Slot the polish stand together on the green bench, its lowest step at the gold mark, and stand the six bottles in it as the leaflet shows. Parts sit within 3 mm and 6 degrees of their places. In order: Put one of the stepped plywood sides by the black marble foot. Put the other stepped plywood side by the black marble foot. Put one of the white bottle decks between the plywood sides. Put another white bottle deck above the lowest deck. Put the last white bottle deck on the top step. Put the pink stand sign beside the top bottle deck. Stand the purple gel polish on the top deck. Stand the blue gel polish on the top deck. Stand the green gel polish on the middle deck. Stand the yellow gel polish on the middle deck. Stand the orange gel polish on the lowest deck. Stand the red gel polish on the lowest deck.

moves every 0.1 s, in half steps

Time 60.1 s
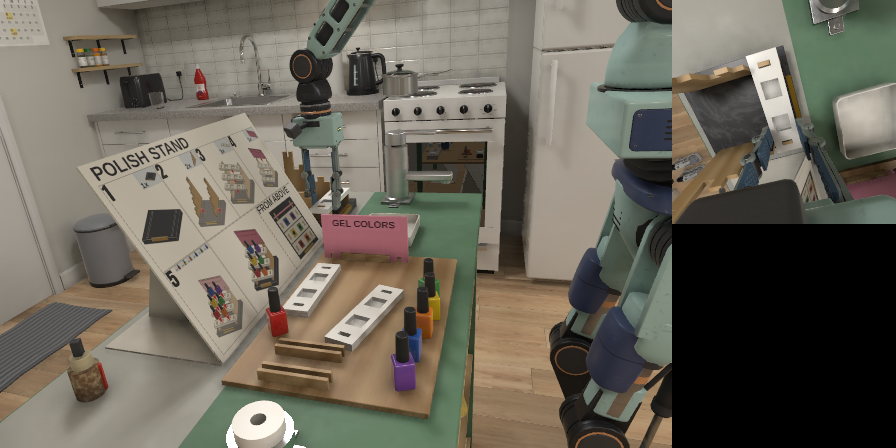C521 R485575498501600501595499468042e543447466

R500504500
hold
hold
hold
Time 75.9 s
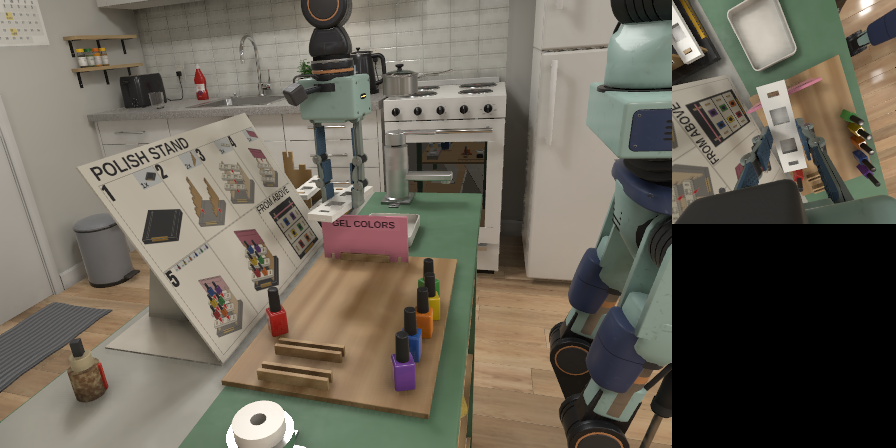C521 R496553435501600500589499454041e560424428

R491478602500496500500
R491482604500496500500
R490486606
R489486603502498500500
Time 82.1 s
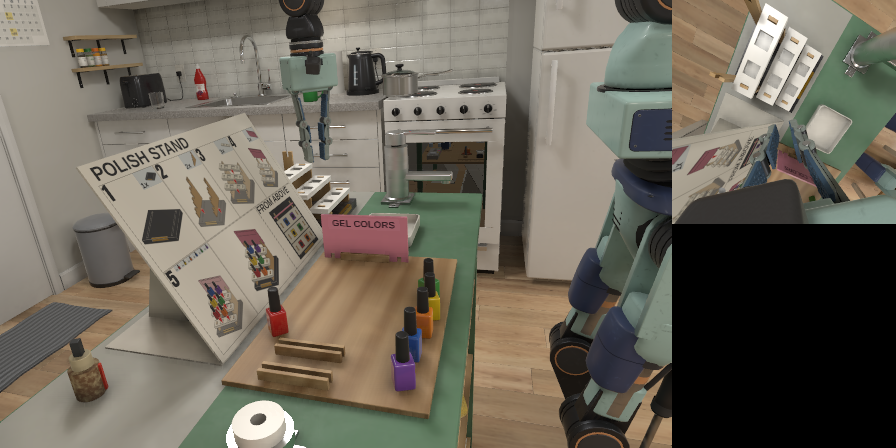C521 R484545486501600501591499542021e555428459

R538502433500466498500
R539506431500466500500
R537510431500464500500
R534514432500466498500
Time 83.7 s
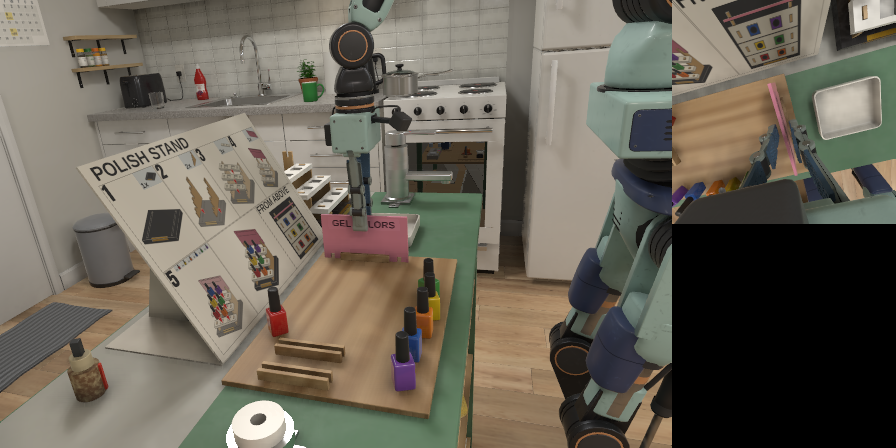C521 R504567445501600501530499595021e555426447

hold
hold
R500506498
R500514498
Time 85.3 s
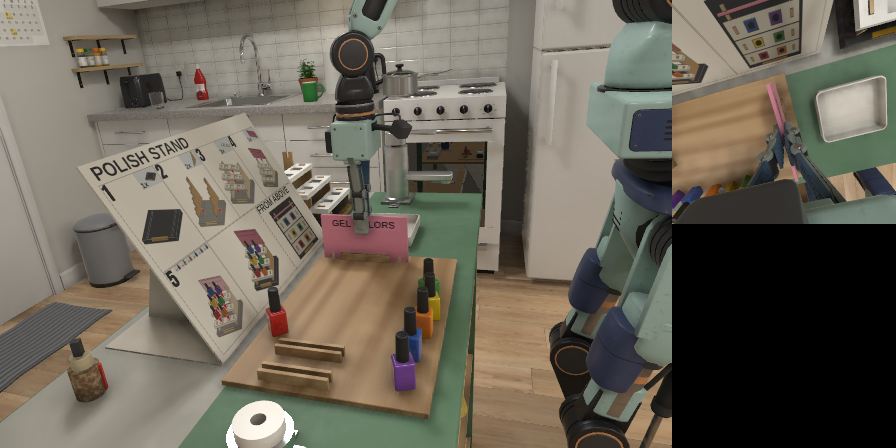C521 R504570445501600501530499595004e553428447

R500482500
R500466502500502500500
R497458510500510500500
R491462521500520500500
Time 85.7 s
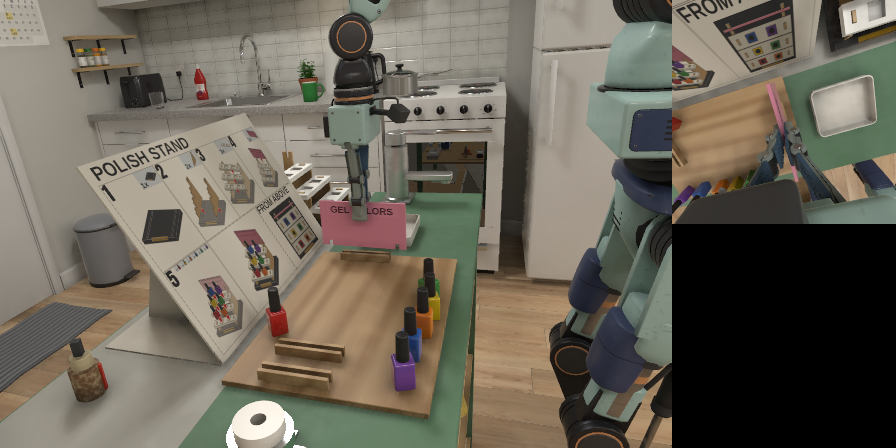C521 R503563446500600501536499593004e557425447

R485462532500528500500
R479462543498534500500
R478462551498536500500
R475460559500536500500
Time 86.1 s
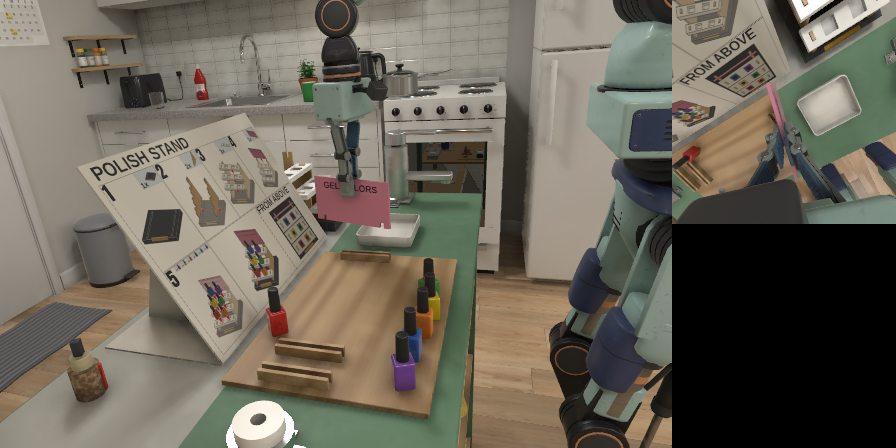C521 R499555456501600500558500581004e559422450

R473460563500534500500
R470460566500534502500
R469460570500536502500
R467460570500536500500
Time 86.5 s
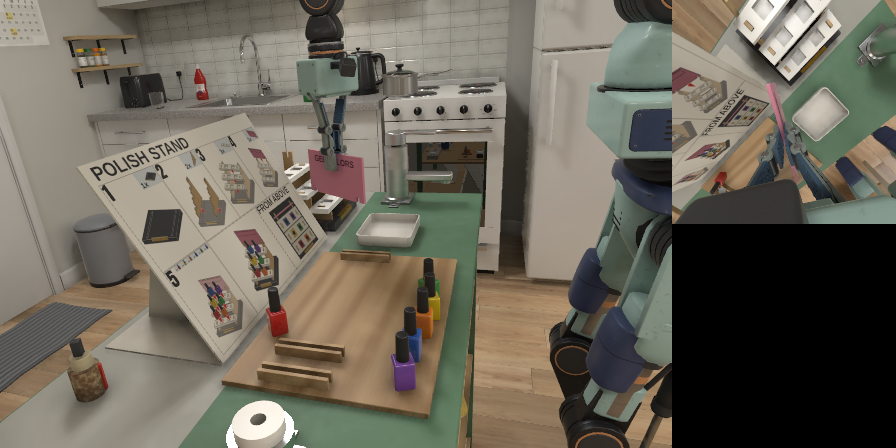C521 R493547469500600499576501565004e560422454

R466462568500534500500
R464464565500534502500
R464464567502536502500
R464466565500536502500
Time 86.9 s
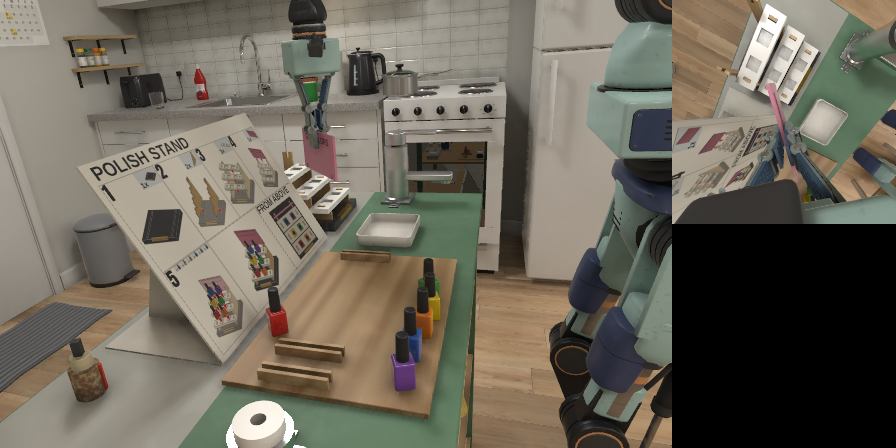C521 R485538485499600499592501539004e558425459

R460470565500534502500
R458474565500534500500
R455476560500534500500
R453480560502534502500
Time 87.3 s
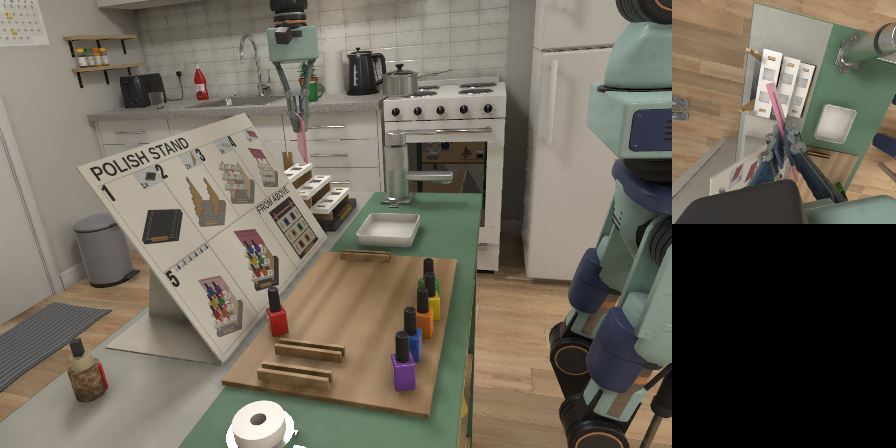C521 R475532499499600499599501514004e552432464

R453484558502536502500
R453488556502536502500
R456494552502534502500
R456498548500534502500
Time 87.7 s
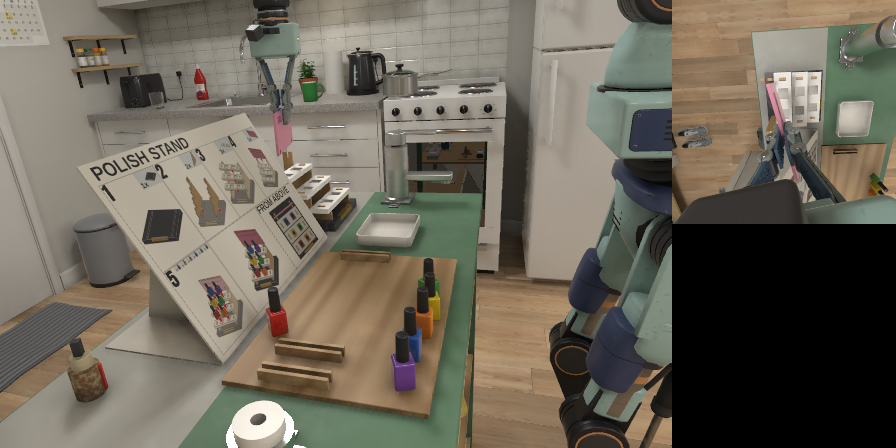C521 R465529511499600501599501487004e545446471

R464504541500534502500
R471512530502530502500
R481516517502518502500
R489518508500506502500
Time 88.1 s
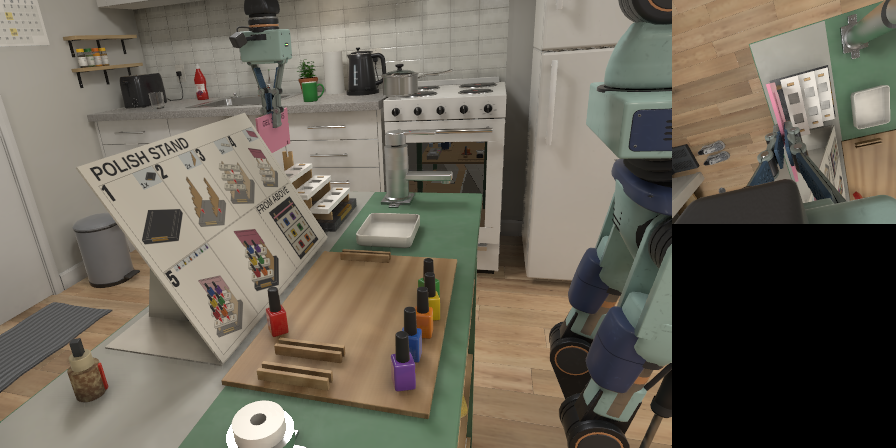C521 R460532517498600501595502469004e541462478

R495514505
hold
R500502500
hold
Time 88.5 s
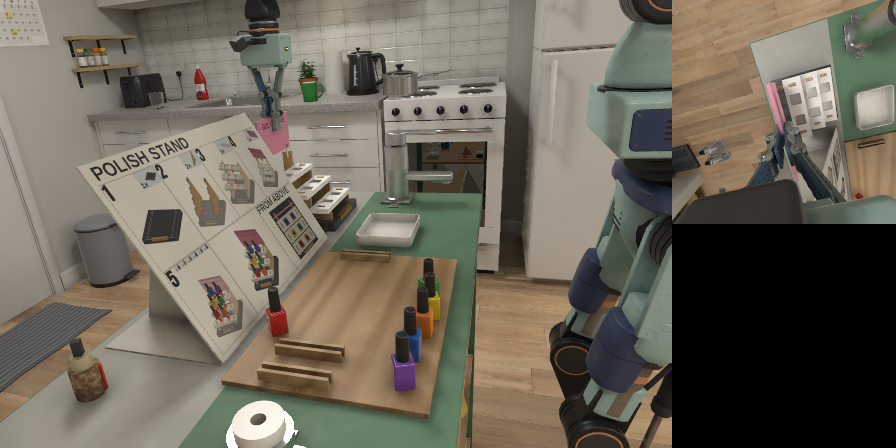C521 R460534517498600501595503469004e541464479

hold
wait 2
R500502500
R500506498500502502500
R500510498
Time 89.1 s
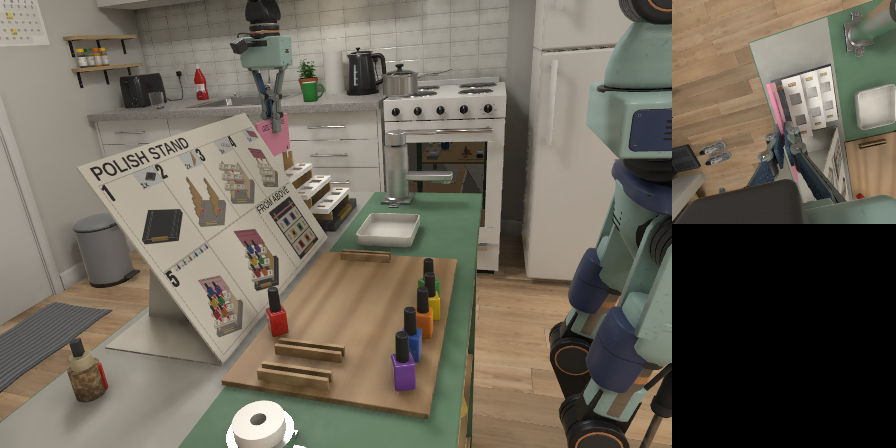C521 R460535517497600501595503468004e541463479

R500508500
R500510502
R500510500
R500508500
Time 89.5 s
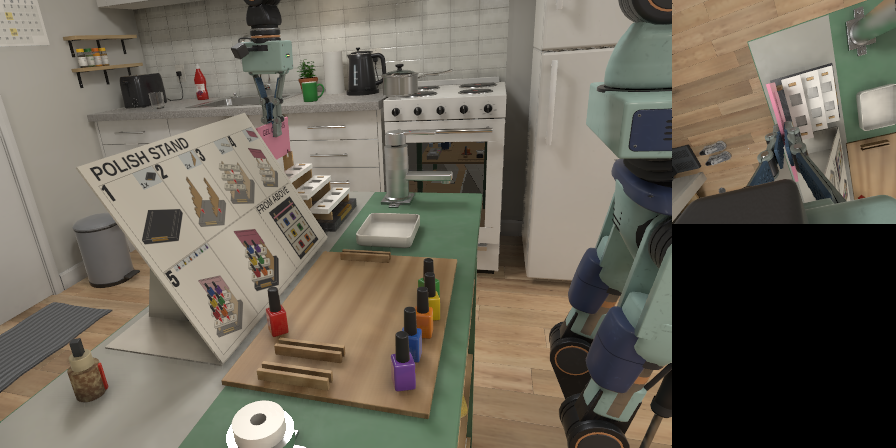C521 R460537517497600501595503468004e541463478

R500508500
R500510500
R500510500
R500508500
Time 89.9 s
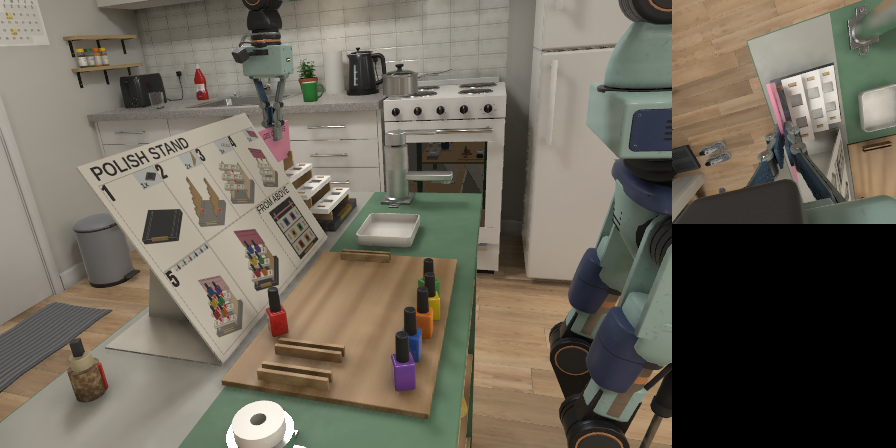C521 R460539517497600501595503468004e541463478

R500508500
R500510500
R500510500
R500510500
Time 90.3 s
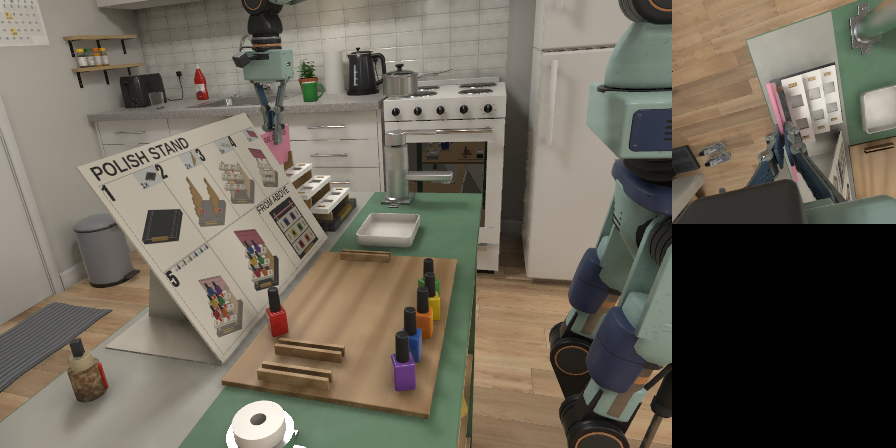C521 R460541517497600501595503468004e541464478

R500508500
R500506500
R500504500500500500500
hold
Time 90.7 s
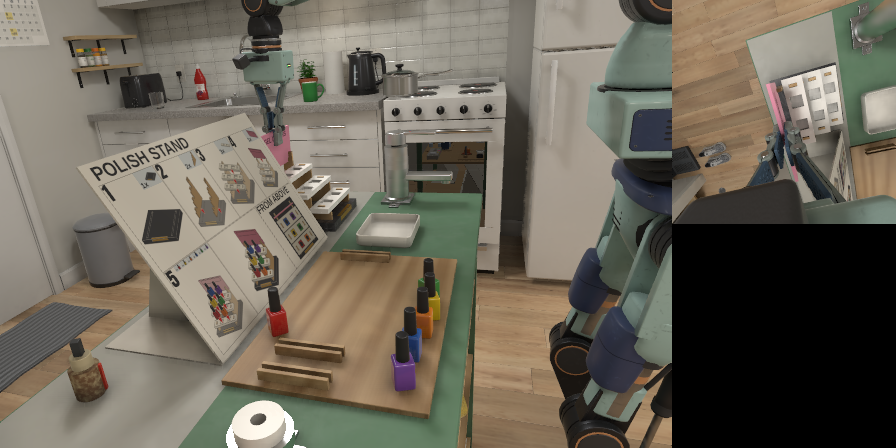C521 R460542517497600502595504468004e541464478

hold
R500504500500500500516
hold
hold
hold
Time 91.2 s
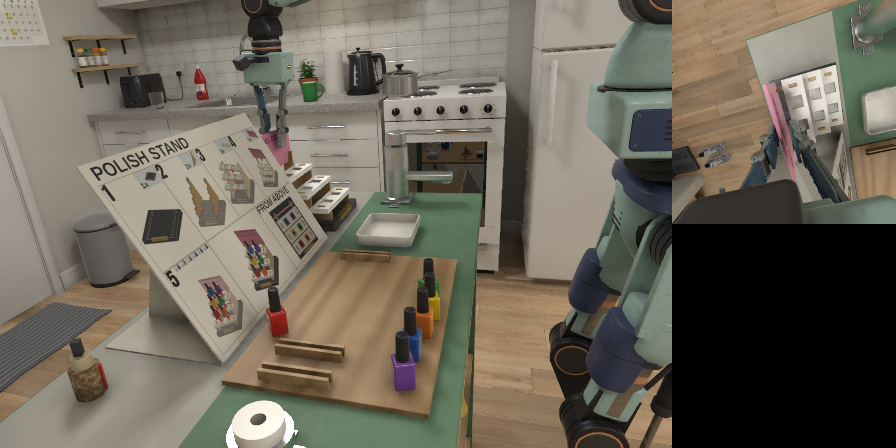C521 R460543517497600502595504468022e541464478

hold
hold
hold
hold
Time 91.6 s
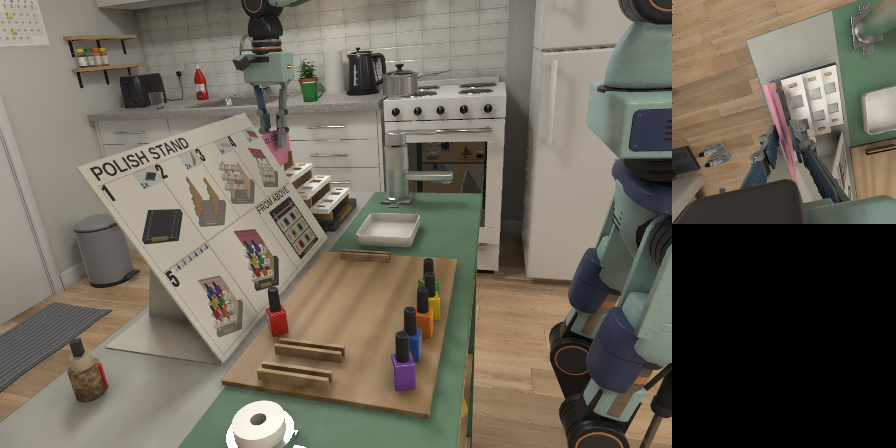C521 R460543517497600502595504468022e541464478

R500482500
R500464500
R503452496500496500500
R505454491500490500500
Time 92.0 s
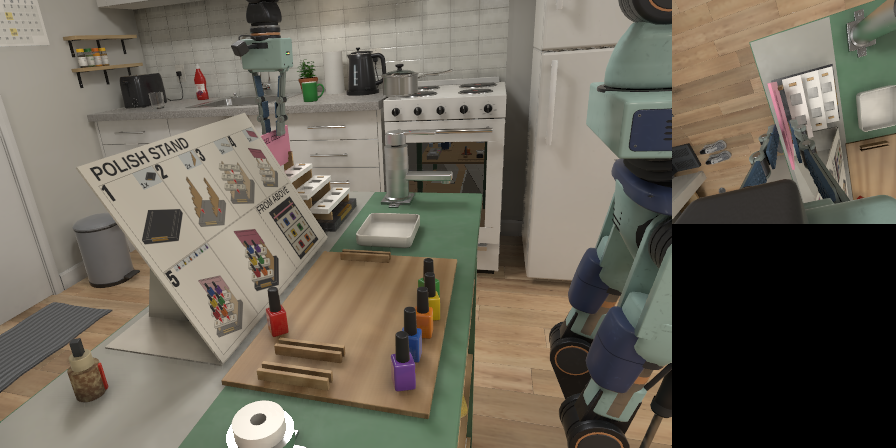C521 R460536517496600502595504469022e541461478

R511464481500480498500
R514472474500468498500
R517480464498464498500
R523486455498464498507
